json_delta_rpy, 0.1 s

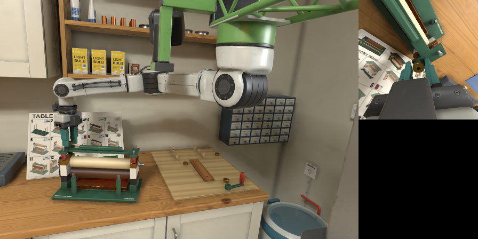R 741 507 1092, 0 -1 -100, -81 59 0, 31. Base. Camera -210 300 1423, 94 -25 -23, -24 -97 6

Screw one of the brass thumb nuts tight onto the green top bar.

{"arm": {"rotation": {"roll": 0.0, "pitch": 0.0, "yaw": 6.0}, "grip": 0.18}}
